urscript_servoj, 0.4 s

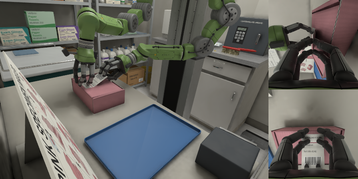R joints -23 28 32 41 140 111 -103, 632 13 969, 18 0 -98, -2 -100 0, 21, tips 19 -18 147, 18 18 147, -18 17 146, -18 -17 146. L joints -39 -39 52 74 103 48 -121, 530 21 982, 95 -1 -31, -31 0 -95, 0, tips 18 5 145, 18 -6 146, -18 -6 146, -18 4 146. Torso joints 808. Base. Camera 884 654 1279, -58 -67 -46, -77 63 5
servoj([-0.3950, 0.4831, 0.5647, 0.7187, 2.4371, 1.9449, -1.7918]) # right
rq_move(213) # right
set_thumb([0.019, -0.018, 0.147]) # right
set_index([0.018, 0.018, 0.147]) # right
set_middle([-0.018, 0.017, 0.146]) # right
set_ring([-0.018, -0.017, 0.146]) # right
servoj([-0.6879, -0.6741, 0.9111, 1.2962, 1.8012, 0.8332, -2.1116]) # left
rq_move(255) # left
set_thumb([0.018, 0.005, 0.145]) # left
set_index([0.018, -0.006, 0.146]) # left
set_middle([-0.018, -0.006, 0.146]) # left
set_ring([-0.018, 0.004, 0.146]) # left
set_torso([0.808])
set_base([0.000, 0.000, 0.0000])

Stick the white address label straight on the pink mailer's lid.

servoj([-0.3945, 0.4660, 0.5785, 0.7005, 2.4321, 2.0096, -1.8234]) # right
set_thumb([0.019, -0.019, 0.147]) # right
set_middle([-0.018, 0.019, 0.147]) # right
set_ring([-0.018, -0.018, 0.147]) # right
servoj([-0.6838, -0.6664, 0.9099, 1.2886, 1.8053, 0.8280, -2.1127]) # left
set_thumb([0.018, -0.010, 0.138]) # left
set_index([0.018, 0.016, 0.134]) # left
set_middle([-0.018, 0.015, 0.134]) # left
set_ring([-0.018, -0.017, 0.134]) # left
set_base([0.000, 0.000, 0.0001])
